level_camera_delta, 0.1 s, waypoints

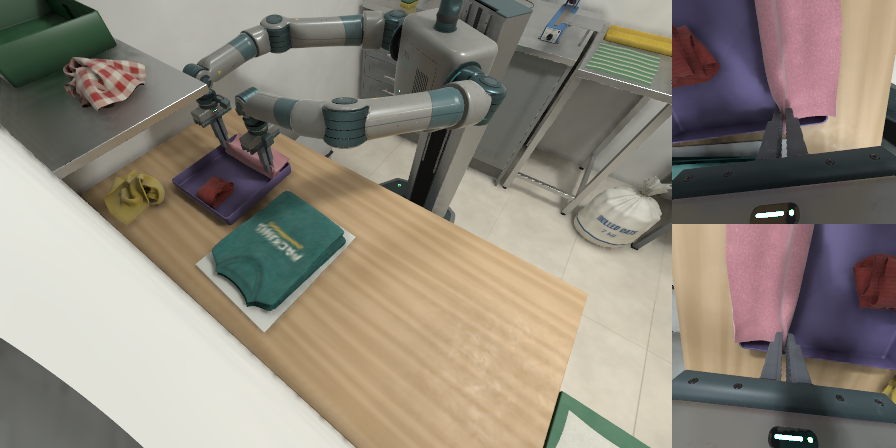R -438 768 917, 1 100 1, -59 1 -80, 7. L -251 769 781, 1 100 0, 60 -1 80, 7. Base. Camera 839, -1 82 57, 100 1 0

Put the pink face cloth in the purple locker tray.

R473529464499499502497 L474530464499499501497
